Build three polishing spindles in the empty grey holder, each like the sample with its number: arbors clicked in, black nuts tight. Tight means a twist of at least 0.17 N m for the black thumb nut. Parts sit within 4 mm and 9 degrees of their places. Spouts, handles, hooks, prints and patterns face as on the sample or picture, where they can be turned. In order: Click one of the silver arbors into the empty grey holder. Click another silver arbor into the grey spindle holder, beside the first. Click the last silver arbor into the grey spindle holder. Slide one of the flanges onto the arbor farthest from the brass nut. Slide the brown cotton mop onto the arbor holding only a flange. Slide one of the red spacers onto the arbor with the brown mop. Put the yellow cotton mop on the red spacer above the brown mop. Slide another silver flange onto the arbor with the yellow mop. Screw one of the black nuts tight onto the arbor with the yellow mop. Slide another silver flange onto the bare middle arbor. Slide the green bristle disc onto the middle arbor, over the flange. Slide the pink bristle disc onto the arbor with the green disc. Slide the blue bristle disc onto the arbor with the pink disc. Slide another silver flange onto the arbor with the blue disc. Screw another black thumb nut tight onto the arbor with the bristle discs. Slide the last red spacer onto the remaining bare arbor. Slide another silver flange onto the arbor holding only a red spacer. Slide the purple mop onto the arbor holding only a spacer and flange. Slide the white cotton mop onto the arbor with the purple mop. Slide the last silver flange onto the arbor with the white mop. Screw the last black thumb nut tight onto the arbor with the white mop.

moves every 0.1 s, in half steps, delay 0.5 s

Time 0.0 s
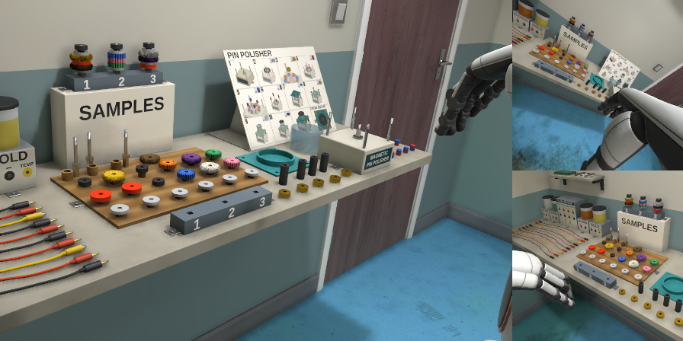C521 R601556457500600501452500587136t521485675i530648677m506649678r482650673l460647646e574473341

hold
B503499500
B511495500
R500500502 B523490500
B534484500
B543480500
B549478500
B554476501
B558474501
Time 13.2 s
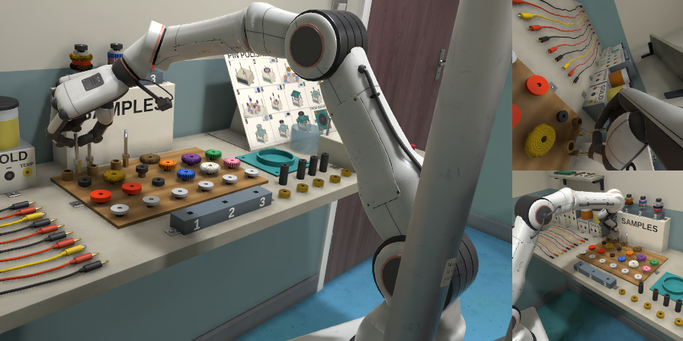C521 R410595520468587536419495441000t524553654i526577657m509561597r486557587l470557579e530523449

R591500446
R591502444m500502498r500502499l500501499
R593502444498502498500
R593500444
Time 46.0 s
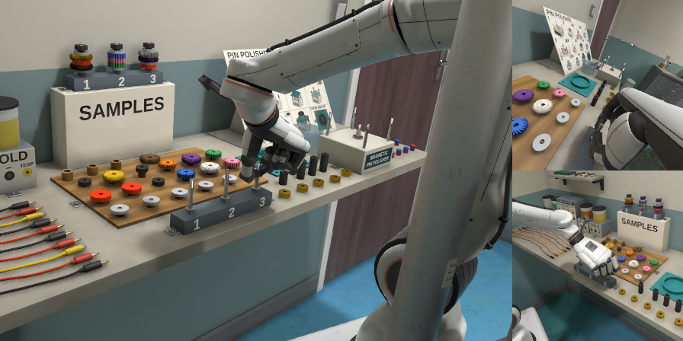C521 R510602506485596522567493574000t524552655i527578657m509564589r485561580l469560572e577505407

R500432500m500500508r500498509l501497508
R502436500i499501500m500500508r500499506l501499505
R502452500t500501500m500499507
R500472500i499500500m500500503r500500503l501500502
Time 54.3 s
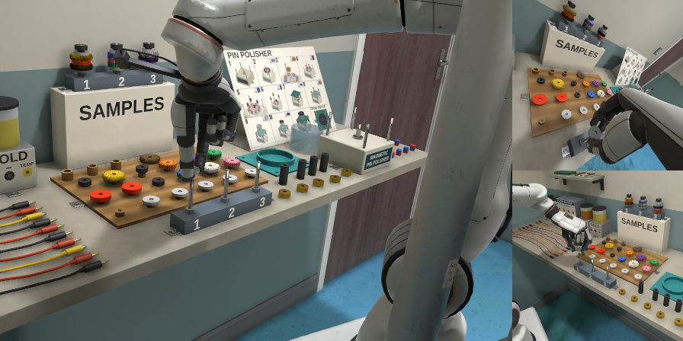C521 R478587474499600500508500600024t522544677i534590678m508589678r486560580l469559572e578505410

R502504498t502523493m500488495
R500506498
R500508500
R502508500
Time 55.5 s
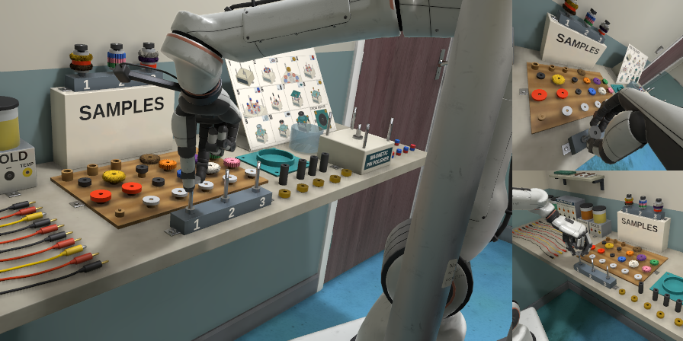C521 R478591474500600500508500600024t522544677i534589678m509589678r485561579l469560572e577505410

R502510502
R502510500
R502510500
R502508500
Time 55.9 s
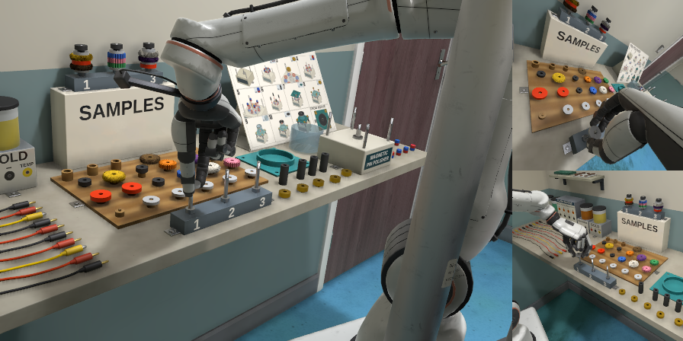C521 R478594474500600500508500600024t522544677i534589678m509589678r485561579l469560572e576505410

R502508500
R502510500
R502510500
R502510500
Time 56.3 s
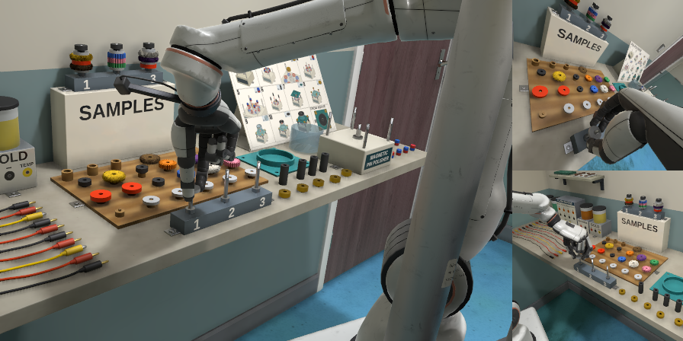C521 R478596474500600500508500600024t522544677i534589678m509589677r485561579l469560572e576505410

R502510500
R502510500
R502510500
R502508500
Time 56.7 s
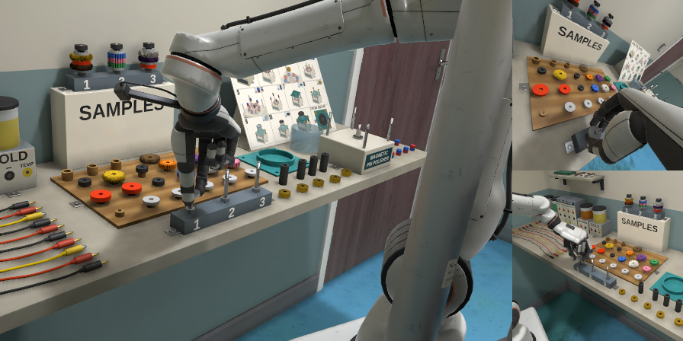C521 R478598474500600500508500600024t522544677i534589678m509589677r485561579l469560572e575504411

R502508500
R502510500
R502510500
R502508500
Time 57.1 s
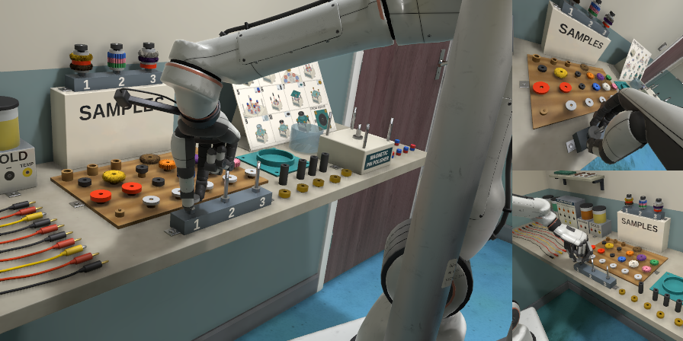C521 R478601474500600500508500600024t522544677i534589678m509589677r485561579l469560572e574504411

R502508500
R502506500
hold
hold
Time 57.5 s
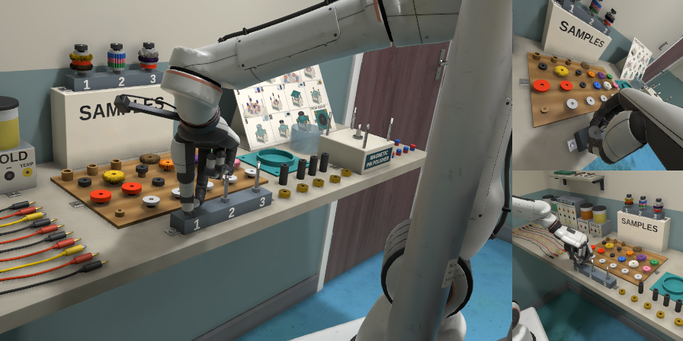C521 R478603474500600500508500600024t522544677i534589678m509589677r485561579l469560572e573504411

Rt500517495i498491497m500491497
R502496500t500506499i499497499m500497499
Rt500499500i500501500m500501500
R502494500t500499500i500501500
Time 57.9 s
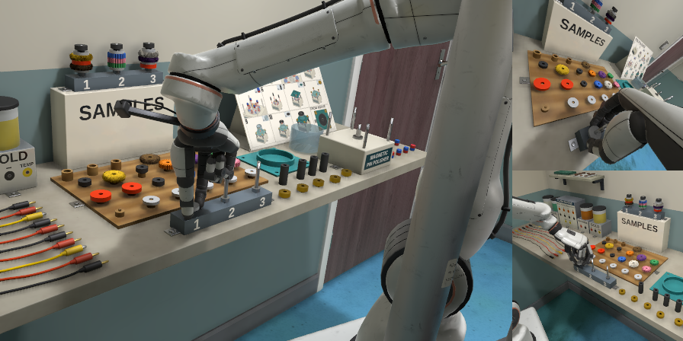C521 R478605474500600500508500600024t522544677i534589678m509589677r485561579l469560572e573504411

R502490500t500499500i500502500m500502500
R502482500t500498500i500502500m500502500
R502466500t500497500i500504500m500503500
R500448502i500503500
R500440502i500501500r500499502l500499502
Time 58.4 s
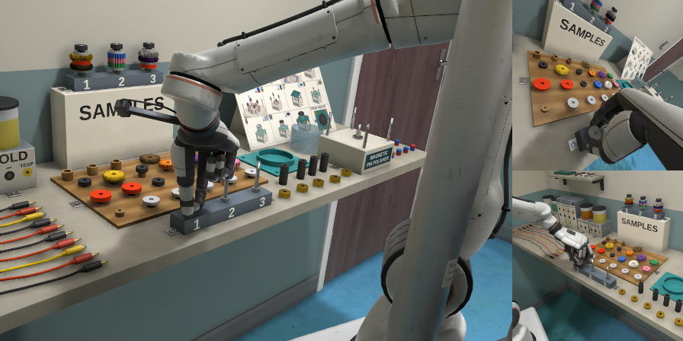C521 R478604474500600500508500600027t522542677i534591678m509590678r485561579l469560572e573504411

R502442500r501497509l500497508
R502456500r501498506l500498505
R502474500r501496506l501498507
R502490500r500497505l501499505
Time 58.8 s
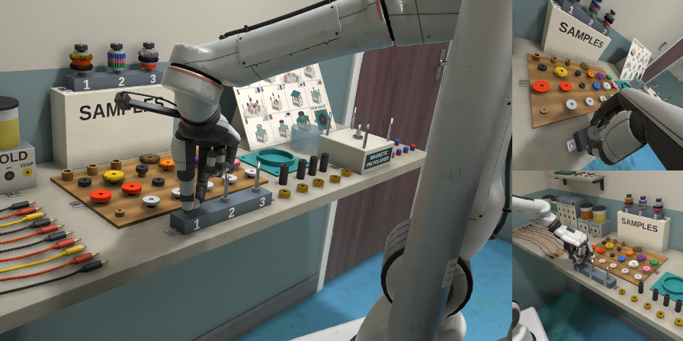C521 R478599474500600500508500600033t522540677i534594678m509593678r485561579l469560572e576505410

Rl501499505
Rr499500503
Rr500501502l501500502
Rr500501502
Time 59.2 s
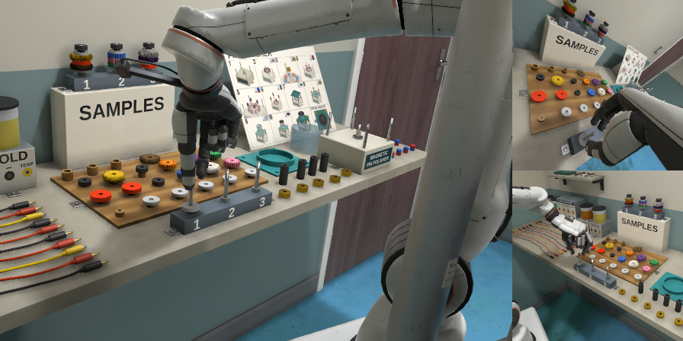C521 R478588474500600500508500600034t522539677i534594678m509594678r486559586l468557578e578505410

Rt499494501i499508502m500495497
Rt499478503i496525504m498478480
Rt499460501i493541501m499467453
Rt501456498i494542496m501476439r500500501
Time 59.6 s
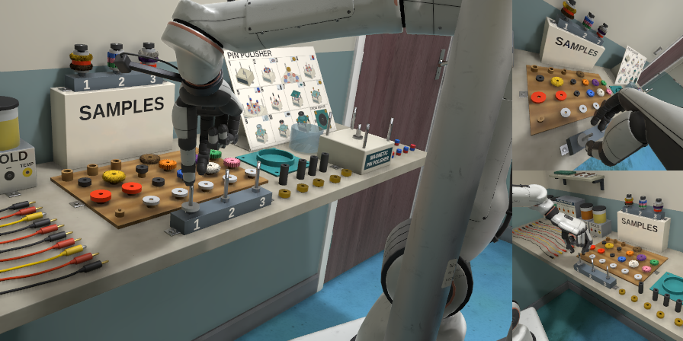C521 R478587474500600500508500600034t522539677i534594678m509594678r486556592l470556584e578505410

Rt501467495i492527494m502491457
Ri494512496m501499481
Rm500501493
Rm500502494
hold
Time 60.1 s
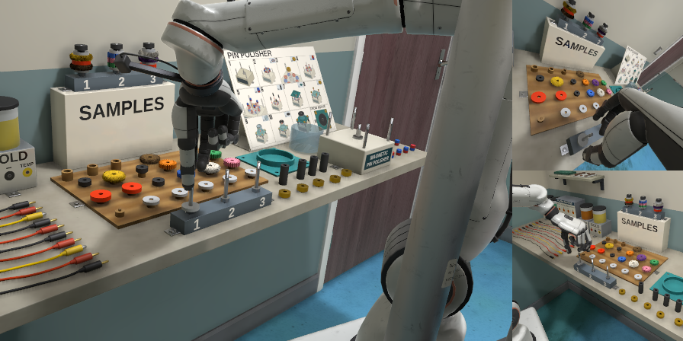C521 R478587474500600500508500600067t521508680i528629682m507563641r486557593l470556585e578505410

R497500506t500511502i500494502
R494502518500502500500t500517502i500488502
R487506535500504500500t500516501i500488501
R479510552500504502500t500511500i500490500
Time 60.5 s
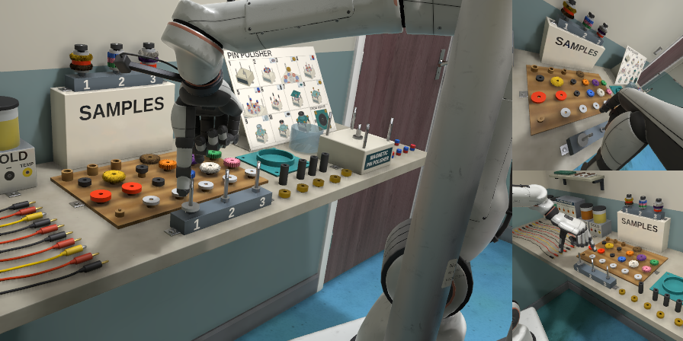C521 R478587474500600500508500600098t522484675i522647677m509561608r486557594l470556585e578505410

R474512562502506502500t500510499i500491499
R474512564502508502500t500513500i500490500
R472512566502506502500t500513500i500489500
R472514568502506502500t500511499i500488500
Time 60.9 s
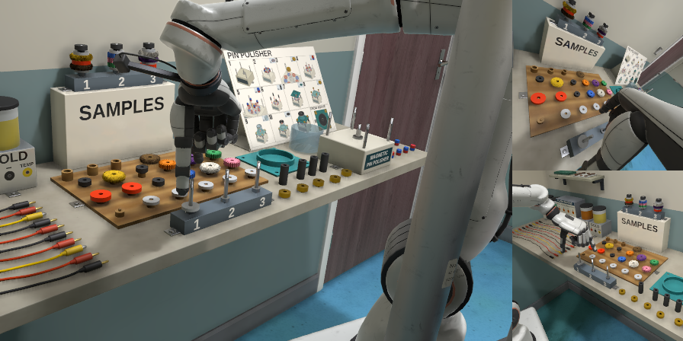C521 R477588476500600500509500600081t522498677i522637679m509562605r486557594l470556585e574504411

R472514566504506502500t500509494i500489498
R472512566504506502500t500509487i500489490
R472512566504506502500t501507488i500491488
R474512566504508504500t501503503i500497503m500500499r500501499l500500499
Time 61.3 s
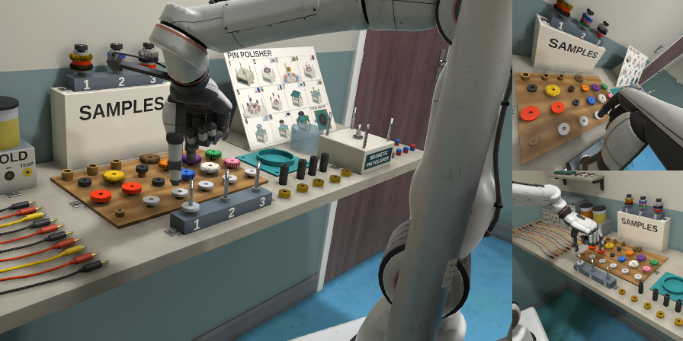C521 R472590490500600500514500599060t522512677i522625678m509562605r486557594l470556585e563505415

R474512566504508504500t502506501i502491494m500499500r500501500l500499500
R472512568504506502500t501505488i501496489
R472512566502506502500t499499492i499502491m500500501
R472512566502506502500i499505497
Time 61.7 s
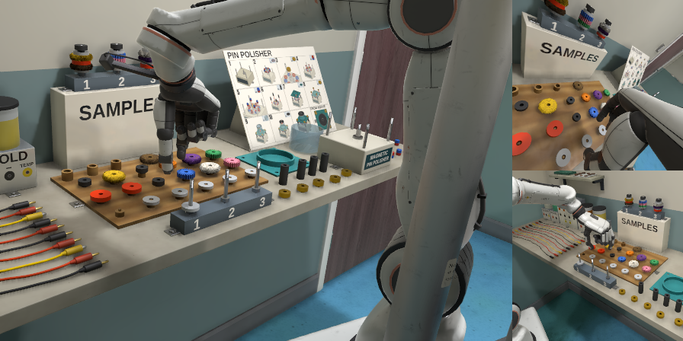C521 R465594504499600500518500598038t522526667i522608672m509562605r486557594l470556585e551507422

R474512566504506502500t499496501l500501500
R472512566504506502500i500499499
R472512566504508502500
R472512566504508502500
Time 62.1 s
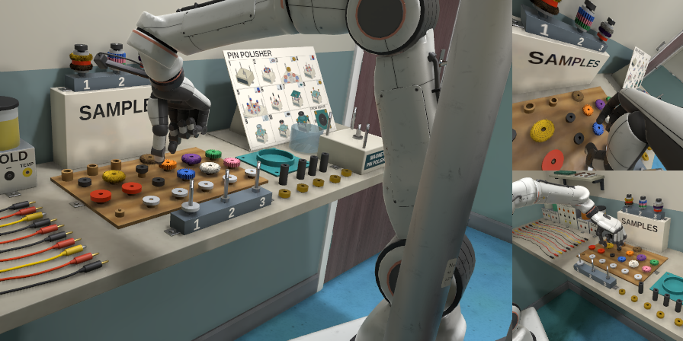C521 R459597519498600501523499597026t524534661i523600662m509561605r486557594l470555585e541511431

R472512564504506502500t499500500l501500500
R474510564504506504500
R480514550
R490518527502502502500
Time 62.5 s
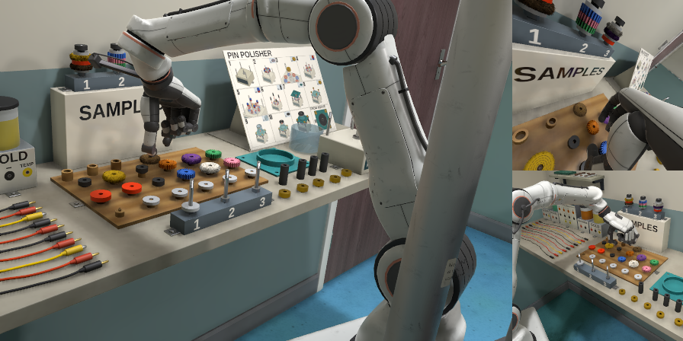C521 R453600534498600502528499596033t523529661i522604662m509562606r486558594l469556585e531518441

R497514510
hold
R502500500
hold
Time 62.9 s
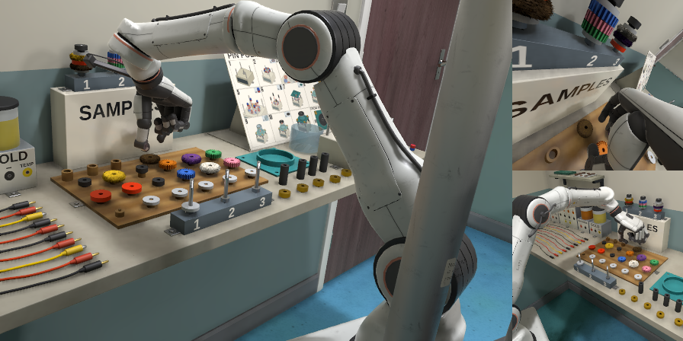C521 R447603548497600503533498594033t522529661i522604662m509562606r486558594l470556585e522528450

hold
R504506498
R504514498
R504526498
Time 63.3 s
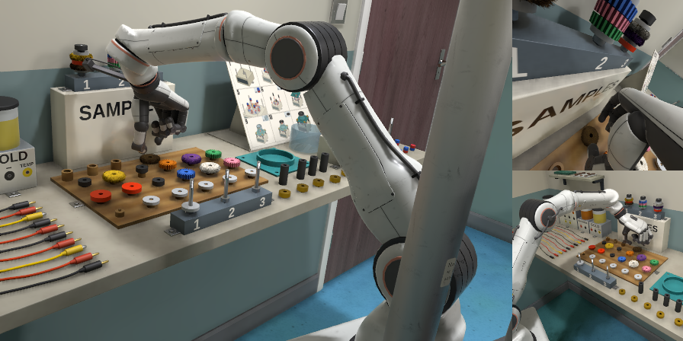C521 R446606551496600504533498594033t522529661i522604662m509562606r486558594l470556585e521529451

R502530498
R502526498
R502518500
R504508500
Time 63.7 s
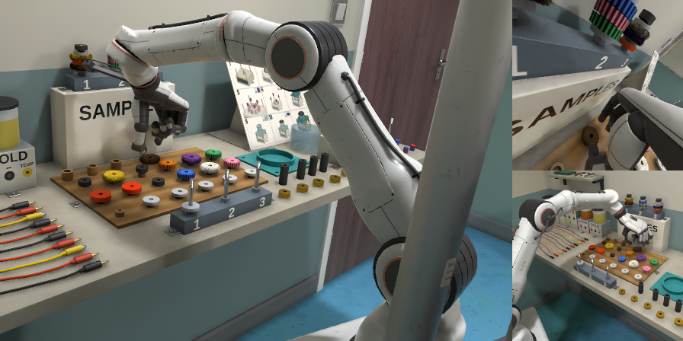C521 R446607551496600504533498594033t522529661i522604662m509562606r486558594l470556585e521529451

hold
hold
R502502498t501503495i501497495
R502504498t502505495i502495495
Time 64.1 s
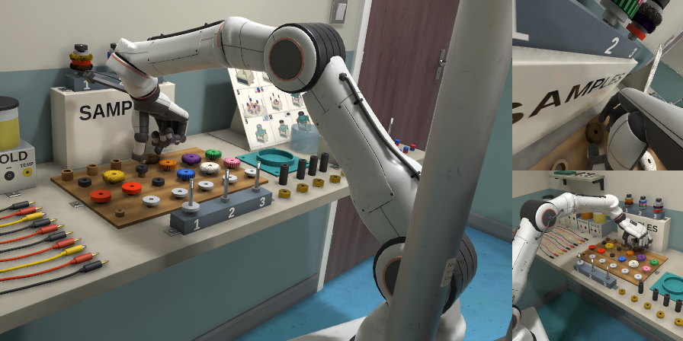C521 R446613551496600504533498594033t522529661i522604662m509562606r486558594l470556585e521530451

Rt501505495i501496496
R504500500t501503498i501496499
R504500500i500495499
R502500500t499498503i500499499
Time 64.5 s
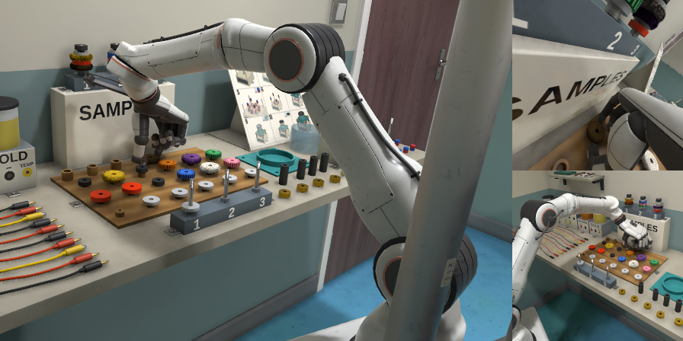C521 R446614550496600504533498594032t522529659i522603660m509562606r486558594l470556585e521530451

Rt499502503i500497499m500500497r500500498l500500498
Rt500506501i501495498m500499495r499500496l500500496
Rt501507499i501494498l501500496
R504498500t501507496i501494498m500500495r500500496l501501496
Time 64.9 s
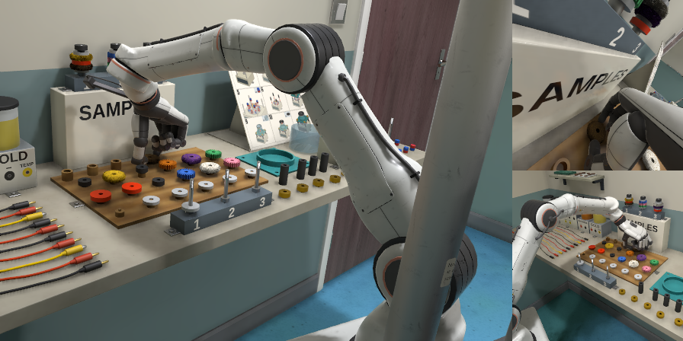C521 R446615551496600504533498594026t524533655i524598657m509562606r486558594l470556585e521530451

R502488500m500500495r500500496l501501496
R504470496r500501496
R510450483t501508497i501492499m500500496r500501496l500501497
R519438464m500500496r500501496l500501497
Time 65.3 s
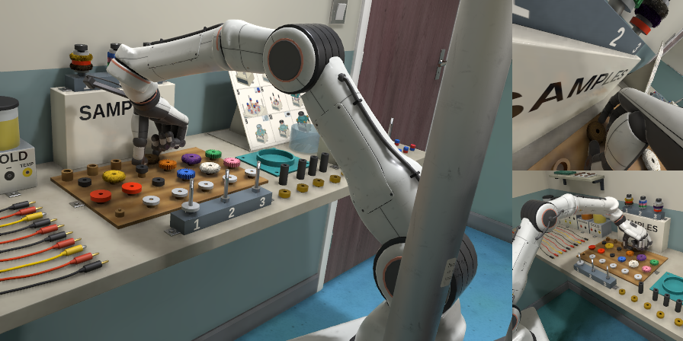C521 R446615551496600504533498594024t523534657i524597656m509561601r486557590l470556581e521530451

R530448436
R540466413t501507498m500501496r500501496l500501497
R544476406
R547476404
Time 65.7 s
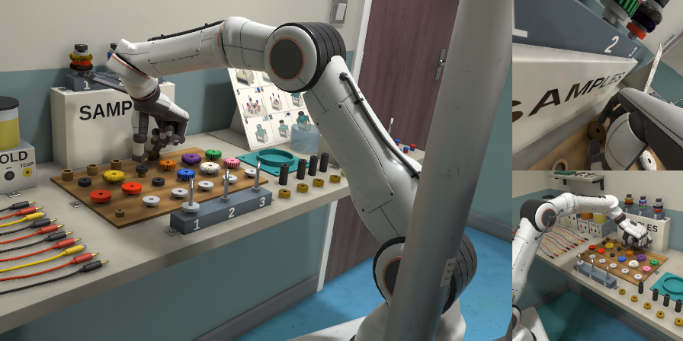C521 R446610549496600504533498594023t523535655i524597656m509561596r486558585l470557577e522528450

R544476406i501491497m500502498r499502499l500501499
R544476406
R544478406
R544478406
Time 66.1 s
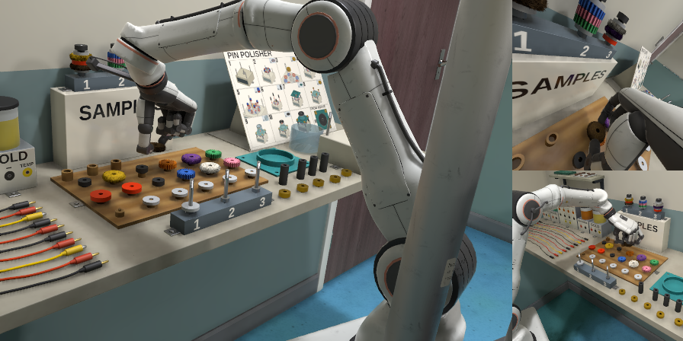C521 R453601532495600505533497594024t524535655i524597657m509562591r486559581l469559573e533516438

R547476404
R547474402498500498500
R545476402
R545478404
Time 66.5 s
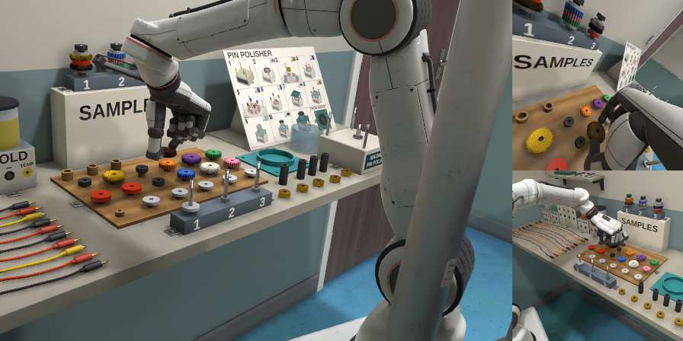C521 R462596512495600505533497594025t524535655i524597657m509564589r486560580l469560572e546508425

R542480413
R535484423
R522500450
R512514477
